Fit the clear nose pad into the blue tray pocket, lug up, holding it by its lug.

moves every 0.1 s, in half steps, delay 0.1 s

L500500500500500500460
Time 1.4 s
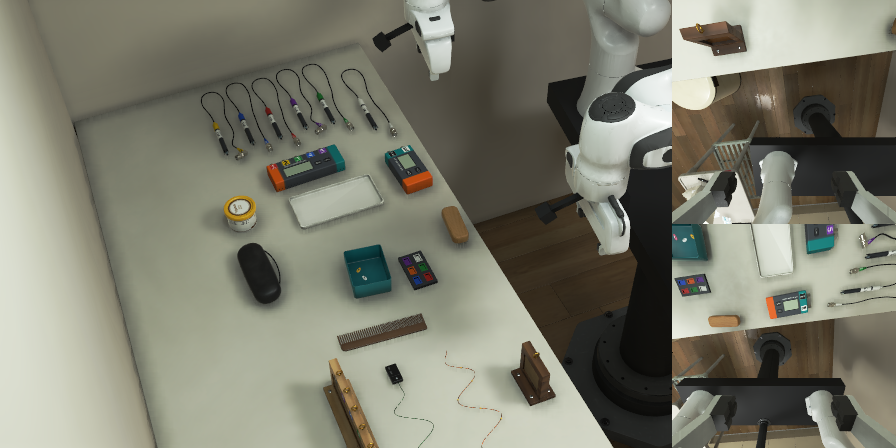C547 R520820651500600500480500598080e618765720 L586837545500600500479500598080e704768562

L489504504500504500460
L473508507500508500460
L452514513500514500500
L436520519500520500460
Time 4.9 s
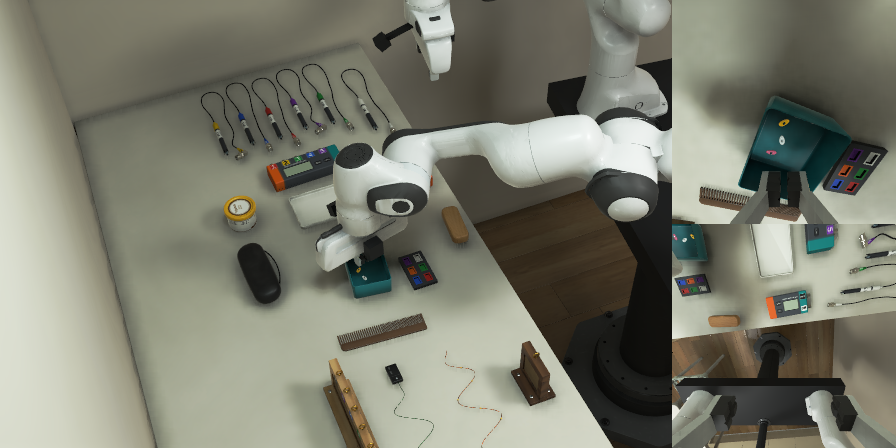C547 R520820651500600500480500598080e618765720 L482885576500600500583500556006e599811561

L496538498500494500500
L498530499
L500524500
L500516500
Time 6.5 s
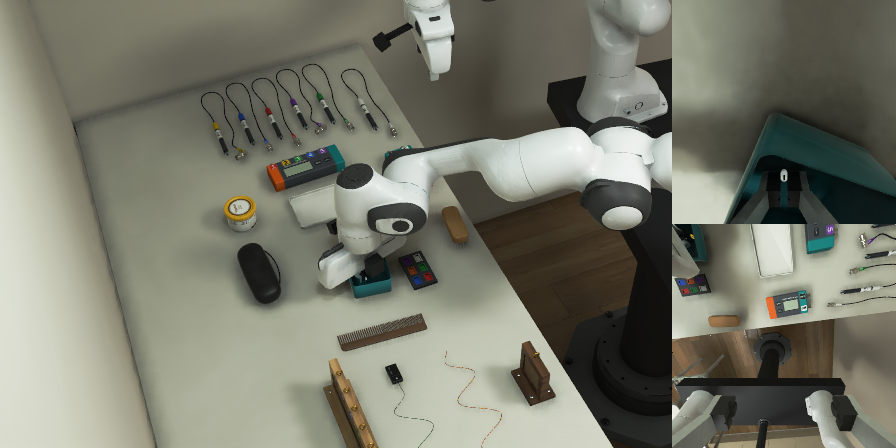C547 R520820651500600500480500598080e618765720 L481896575500600500581500558006e597816561

L500500500500500500497
hold
hold
hold
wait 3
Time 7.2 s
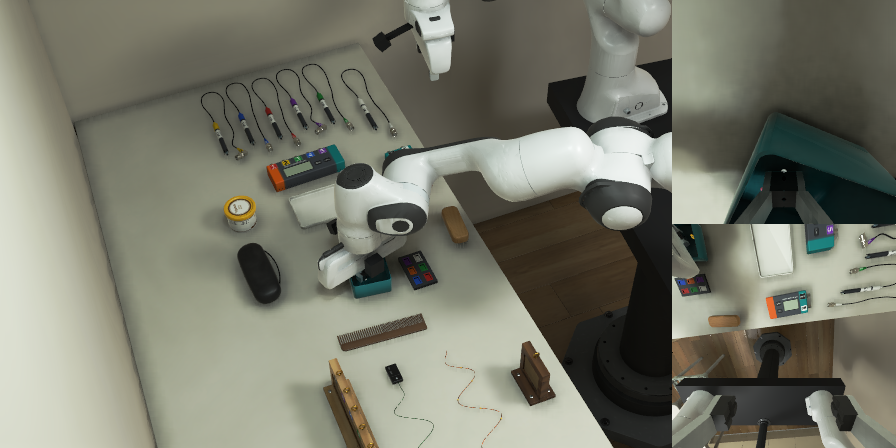C547 R520820651500600500480500598080e618765720 L481896575500600500581500558001e597816561

hold
L500490500
L500478500
L500462500500502500500
L504452500500506500500
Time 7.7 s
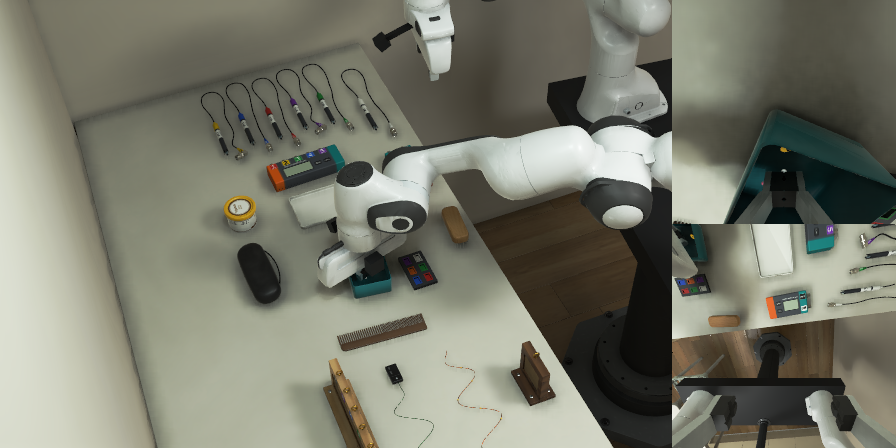C547 R520820651500600500480500598080e618765720 L481892575500600500581500558000e598814561

L526448496500512500500
L552452493500516500500
L572472491500518500500
L582494489500518500500
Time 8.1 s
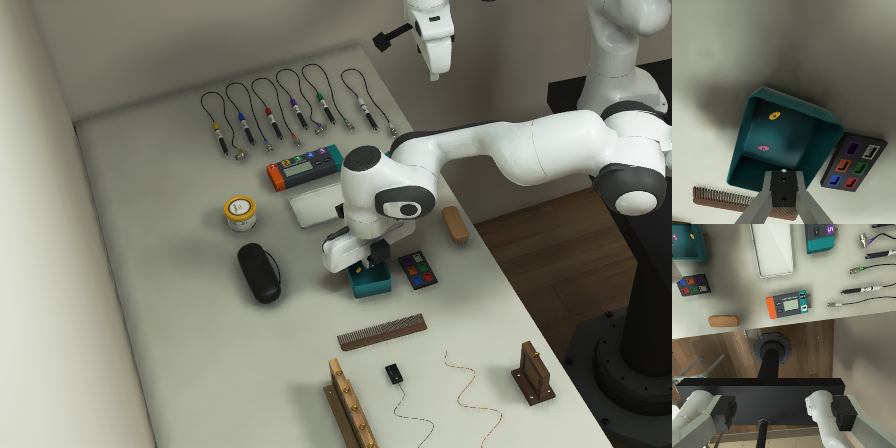C547 R520820651500600500480500598080e618765720 L489882575499600500587501550000e606798558

L587510487501516498500
L582516489501516498500
L559530492501514498500
L533540495501512498500
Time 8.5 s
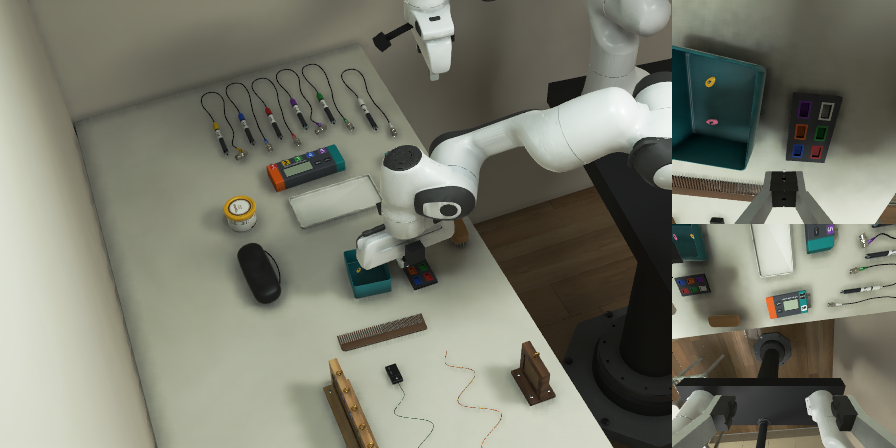C547 R520820651500600500480500598080e618765720 L508886572499600500593501537000e616786556

L512540497501508498500
L504528500
L500518500498502499500
L500510500
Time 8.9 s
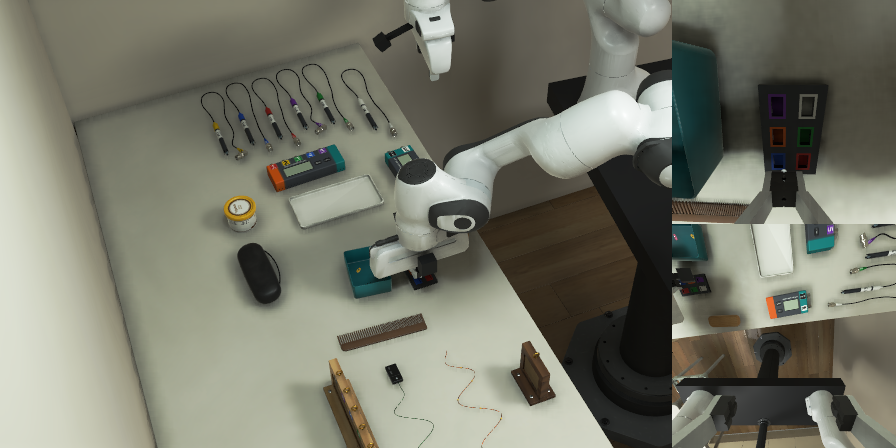C547 R520820651500600500480500598080e618765720 L510892571500600500594500533000e615787556

L499504502500500500500
hold
hold
L498502499
L495504498
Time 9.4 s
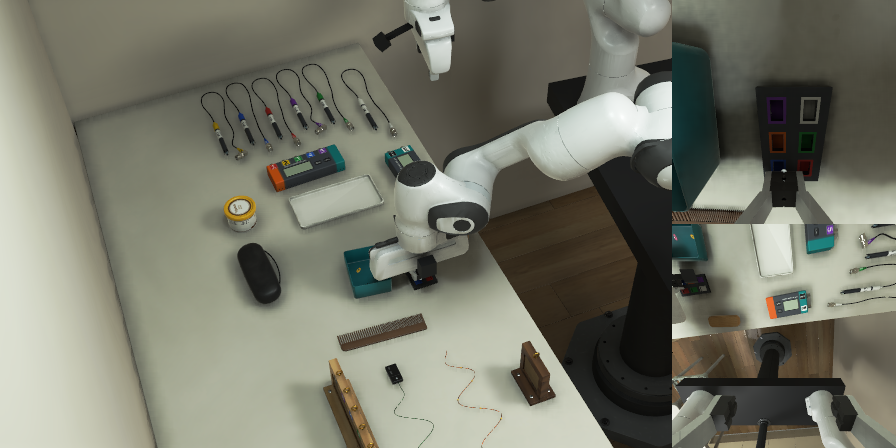C547 R520820651500600500480500598080e618765720 L510893572500600500594500533000e614788556

L493506497500502500500
L496506500
L497504501
L499504502
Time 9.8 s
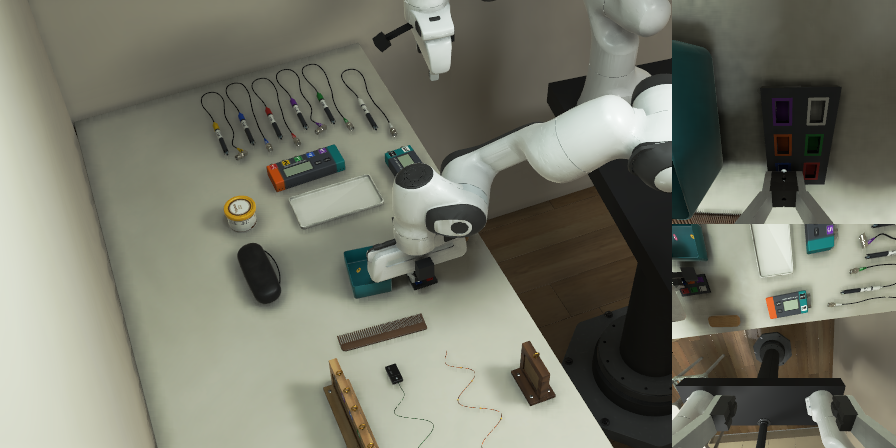C547 R520820651500600500480500598080e618765720 L508894571500600500595500532000e613789555

L500504500
L500504500
hold
L500502500
